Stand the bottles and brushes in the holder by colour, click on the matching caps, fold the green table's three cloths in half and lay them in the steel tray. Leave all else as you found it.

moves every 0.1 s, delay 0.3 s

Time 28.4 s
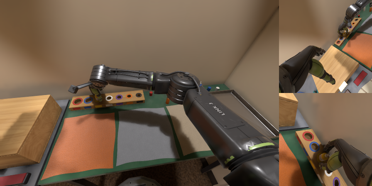C545 R443613355497600501438497579045t515516624i524576625m506576625r490540561l478540555e536564320 L379546290500600500479500402096t515512623i521394624m504394625r487393622l472396602e367552216 E492545

Rr500500502
Rr500500502
Rr500500502
R501494499t500502500i500499500m500499500
R501485499t501507500i500497500m500497500r500500499l500500499
R501475499t500502500i500499500m500499500r500500501l500501500
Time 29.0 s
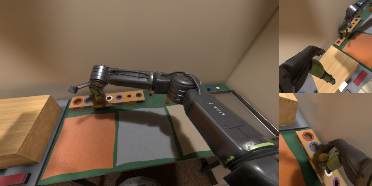C545 R443613355497600501438497579044t515517624i524576625m506576625r490540565l479539559e536564320 L379546290500600500479500402096t515512623i521394624m504394625r487393622l472396602e367552216 E492545

R501466499t500507499i500497500m500497499r500500499l500500499e498478501
R509466499500501500500t500501500i500499500m500499500r500500501l500500501e505475503
R523475499500504500500t500507499i500497500m500497500r500500499l500500499e518482504
R534487499500505500500t500497501i500500501m500500501r500500501l500500501e526491505
R538494499500506500500
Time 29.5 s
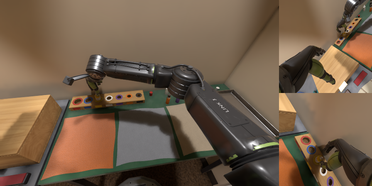C545 R443601355497600501438497579035t515523624i524573625m506574625r490540565l479539559e536558321 L379546290500600500479500402096t515512623i521394624m504394625r487393622l472396602e367552216 E492545

R539498499499506500500i500501500
R539499499499506499500t500498500
R539500499499506499500
R539499499499506500500
R539499499500506500500e530497497
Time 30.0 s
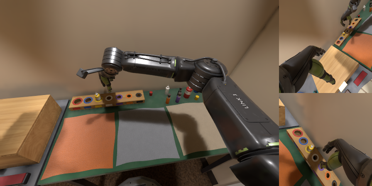C545 R462596355497600502447497585037t515521625i524573626m506573625r490540566l478539560e551553323 L379546290500600500479500402096t515512623i521394624m504394625r487393622l472396602e367552216 E492545

R540499499500506499500 Le500500499
R539500499499506499500
R539500499499506500500
R539498499500506500500e532497490
R540499499499506499500
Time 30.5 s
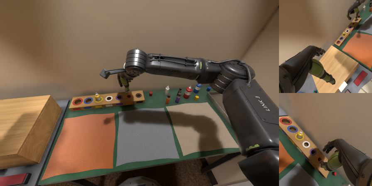C545 R483596355499600502457498590037t515521625i524573625m506573625r490540566l478539560e570553321 L378547290500600500479500402096t515512623i521394624m504394625r487393622l472396602e367552216 E492545

R539499499499506499500
R538499500500506500500
R539499499500506500500
R540499499499506499500
R539499499499506499500e526497483
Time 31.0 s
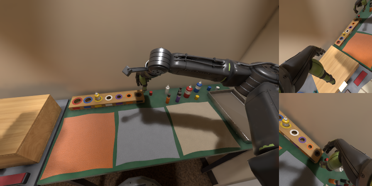C545 R504595355499600501468499595037t515521625i524573625m506573625r490540566l478539560e587553316 L378545290500600500479500402096t515512623i521394624m504394625r487393622l472396602e367552217 E492545

R539500500500506500500
R538502500500506500500
R536506499499506500500
R531513499499505500500
R525523500500504500500
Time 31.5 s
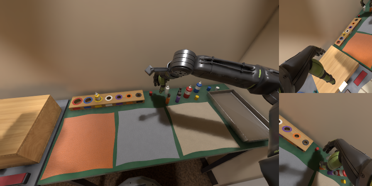C545 R526596355500600501480499598037t515521625i524573625m506573625r490540566l478539560e603554306 L378546290500600500479500402096t515512623i521394624m504394625r487393622l472396602e367552216 E492545

R517529500
R507529500
R502525500
R500518500e498505501
R500511500e499500501
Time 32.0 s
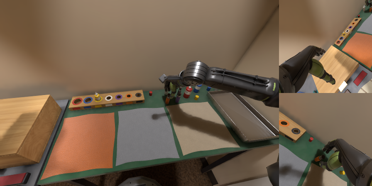C545 R539607355500600500486500599037t515521625i524573625m506573625r490540566l478539560e612558297 L378546290500600500479500402096t515512623i521394624m504394625r487393622l472396602e366552216 E492545

Re500500500
hold
hold
hold
Rt500506500i500495500m500495500
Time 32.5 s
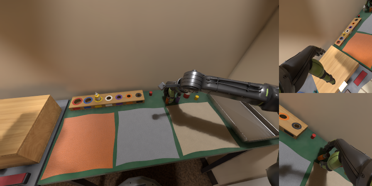C545 R539615355500600500486500599037t515521625i524573625m506573625r490540566l478539560e612561297 L378546290500600500479500402096t515512623i521394624m504394625r487393622l472396602e367553216 E492545

hold
Ri500495500m500494500
Rt500505500i500495500m500494500
Rt500504500i500495500m500494500
Rt500504500i500495500m500494500
Rt500504500i500495500m500494500
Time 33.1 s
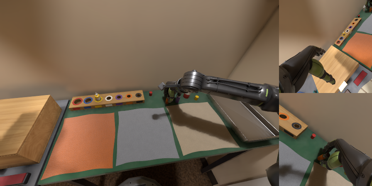C545 R539615355500600500486500599027t515526625i524568625m506568626r490540566l478539560e612561297 L378546290500600500479500402096t515512623i521394624m504394625r487393622l472396602e367552216 E492545

Rt500504500i500495500m500494500
Rt500505500i500495500m500494500
Rt499500500i500494500m500500499
Rt500504498i499498499m500497498
Rt500509497i499497498m500496497r500500498l501500498
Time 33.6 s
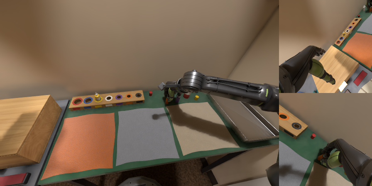C545 R539615355500600500486500599014t515531625i524561626m506560626r490540566l478539560e612561297 L378546290500600500479500402096t515512623i521394624m504394625r487393622l472396602e367552216 E492545

Rt501512496m500495498r500500497
Rt501511498l501500497
Rt501510498r500500497l501500497
Rt501509498i499496499r500500497
Rm499495498r500500497l500500498
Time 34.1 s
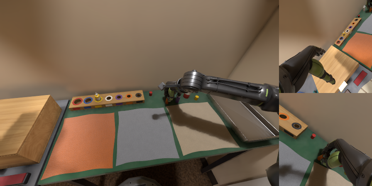C545 R539615355500600500486500599012t515532624i524559625m507558625r490540565l479539558e612561297 L378546290500600500479500402096t515512623i521394624m504394625r487393622l472396602e367552216 E492545

Ri499495499r500500497l500500498
Rt500510497l500500498
R501495500r500501497l500501498
R501487500l500501498
R499478499t500508497
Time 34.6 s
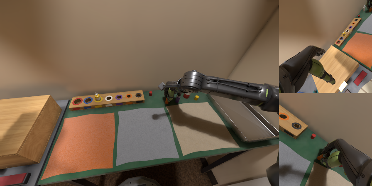C545 R539615355500600500486500599012t516532625i524560626m506559625r490540560l479539555e612561297 L378546290500600500479500402096t515512623i521394624m504394625r487393622l472396602e367552216 E492545

R497471499
R489475501500498500500r499501499l500501499
R476483503500496499500
R468492504500496499500
R465497504500495500500t500509498m500496499r500502499e477496521
